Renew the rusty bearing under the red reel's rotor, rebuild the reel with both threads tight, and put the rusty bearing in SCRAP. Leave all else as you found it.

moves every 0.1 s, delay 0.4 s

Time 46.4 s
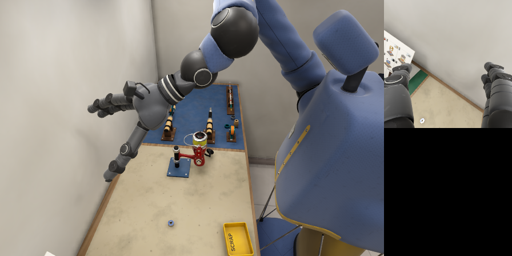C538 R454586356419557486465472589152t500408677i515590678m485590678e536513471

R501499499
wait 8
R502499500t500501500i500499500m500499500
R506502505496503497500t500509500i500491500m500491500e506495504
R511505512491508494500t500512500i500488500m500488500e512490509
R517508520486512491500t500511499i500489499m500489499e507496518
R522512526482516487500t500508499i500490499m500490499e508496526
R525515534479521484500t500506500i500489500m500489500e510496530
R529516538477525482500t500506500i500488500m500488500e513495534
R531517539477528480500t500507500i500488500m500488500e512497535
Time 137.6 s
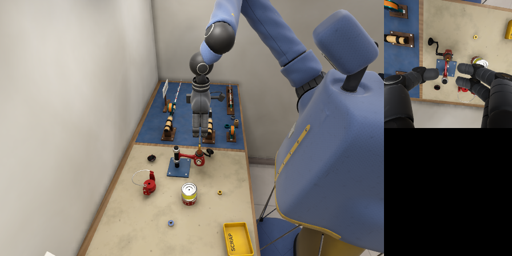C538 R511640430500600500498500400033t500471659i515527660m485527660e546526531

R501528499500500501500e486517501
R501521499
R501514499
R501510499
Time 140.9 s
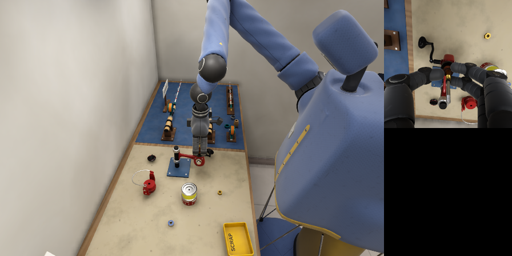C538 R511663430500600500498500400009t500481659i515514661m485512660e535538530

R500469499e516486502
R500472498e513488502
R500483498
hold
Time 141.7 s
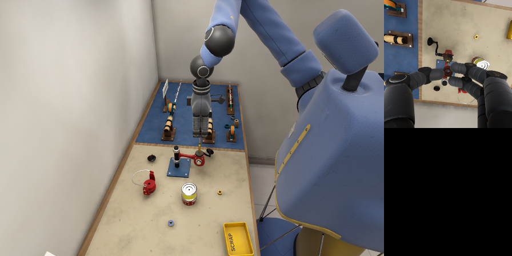C538 R511641430500600500498500400009t500481659i515514661m485511660e546526531

Re488519508
Re486523509
Re485523508
Re485522507
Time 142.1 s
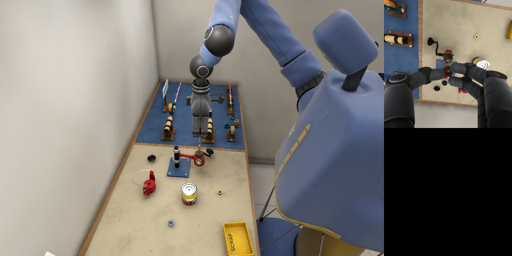C538 R511641431500600500498500400009t500481659i515514661m485511660e546526531

Re485523506
Re486523505
R503500494500498500500
R508499481500490500500
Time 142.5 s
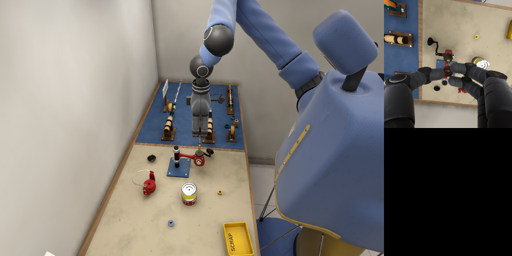C538 R511641431500600500498500400009t500481659i515514661m485511660e539537534

R513499466501481500500e488491473
R517499454501472500500e484488462
R520499449500465500500e484489459
R520499450500459500500t500504497i500495497e485490458
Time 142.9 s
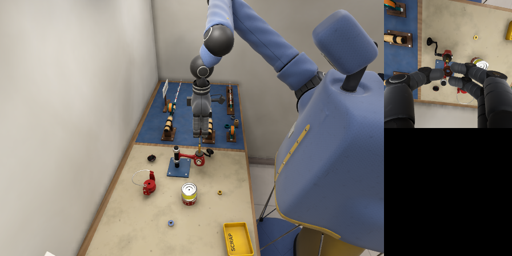C538 R512641429500600500501500400009t500481659i515514661m485511660e535542535

R520499452499456499500t500505497i500494497e487491459
R519499454499455499500e489492460
R518500456499455500500e492492460
R516499457499456500500e494492462
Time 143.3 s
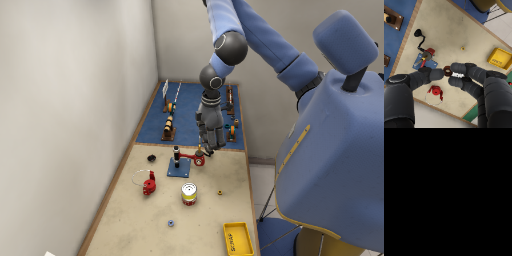C538 R520641407500600501553501415009t500481659i515514661m485511660e527536513

R516499457499456500500e496492462
R516499459499455500500e498492462
R517500459499455499500e499492462
R516502459499456499500
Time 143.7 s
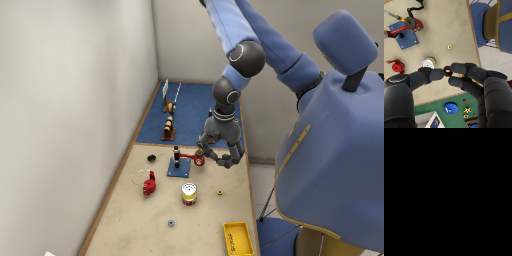C538 R528641387500600501595500469009t500481659i515514661m485511660e524531493

R516505459499456500500
R516511459499455500500
R516520461499455500500e500501457
R514531466499455500500e498505459
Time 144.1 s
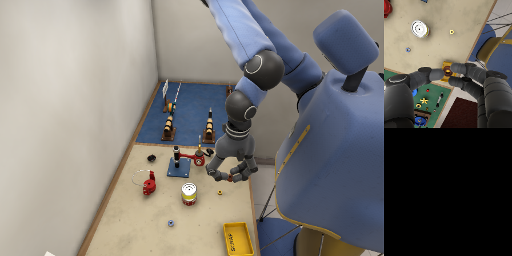C538 R534641371500600501596499528009t500481659i515514661m485511660e524527479

R511540474499457500500
R508547483499460500500
R504548491499465500500
R502542497498474500500e476536489
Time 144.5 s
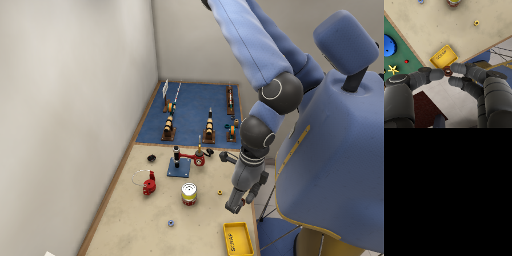C538 R541649354500600501556499583009t500481659i515514661m485511660e524525459

R501530500499484500500e470544499
R501515501499492500500e482528501
Re494509502
Rt500504498i500495497m500499500
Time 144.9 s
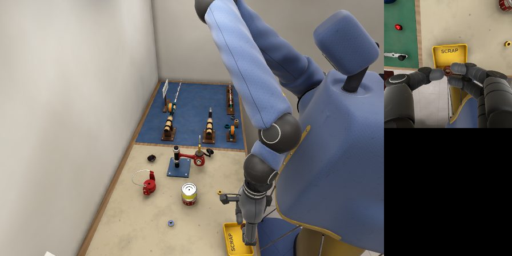C538 R544669347500600501502499600009t500481659i515514661m485511660e521532442

hold
hold
Rm500499499
R500500501
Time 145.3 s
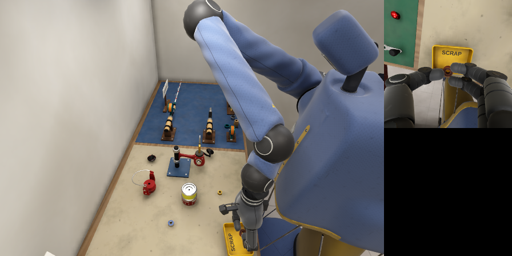C538 R544675347501600500491500600009t500481659i515514661m485511660e513544442

hold
hold
R497511498491501500500
R494523496483502499500
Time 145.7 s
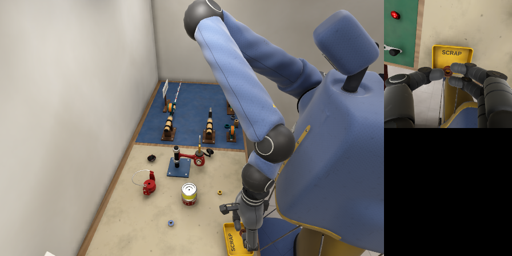C538 R544675348500600500491500600009t500481659i515514661m485512661e513544442

R495528498485501499500
R498527499491501500500m500498499
R501521499496501500500t500505497
R502513499t500504498i500496498
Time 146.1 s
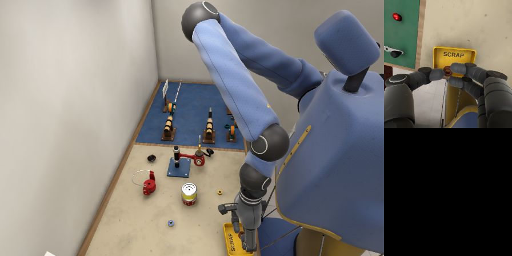C538 R542680346501599488493512599009t500481659i515513660m485512661e507551451

R501506499t500501499i500499499m500499499
Rt500499500i500501500m500501500
R500499500t500498500i500502500m500503500
Rt500496500i500504500m500504500
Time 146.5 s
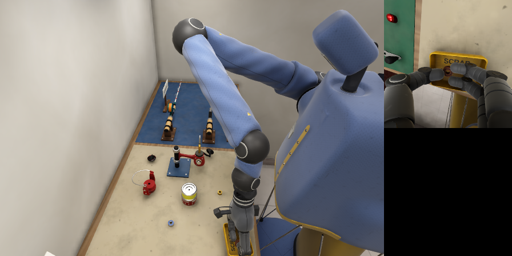C538 R542690346502598480494520598009t500481659i515514661m485512661e503561454

Rt500498500i500505500m500506500
Rt500501500i500503500
hold
hold
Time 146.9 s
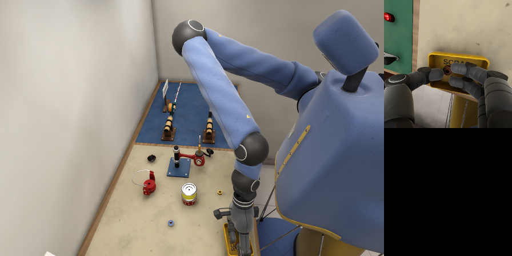C538 R541690346501598480494520598013t500479659i515515660m485514660e502561454

hold
hold
hold
R501499499
hold
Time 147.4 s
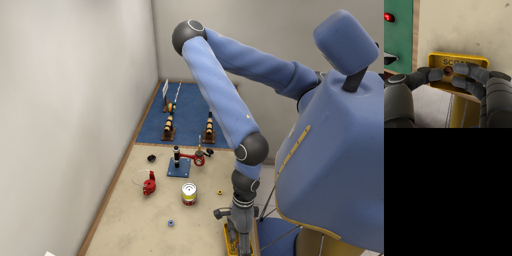C538 R542690346501598480494520598016t500480659i515518661m485519660e502561454

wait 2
R501492500
R501483500t500497500i500503500m500503500
R500475500500502500500t500492500i500509500m500509500e507483509
R496471501501506499500
R479475506502517497500
R462484513504529494500
R453492516505537493500
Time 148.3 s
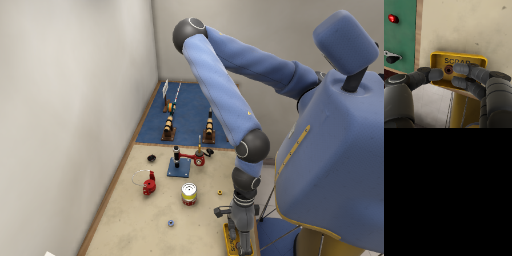C538 R541685346501598480494520598019t500478659i515520661m485520660e504557456

R452497516506542494500
R455500515506544495500e497507510
R456499515506544496500e498505507
R456499515506544497500e497506505
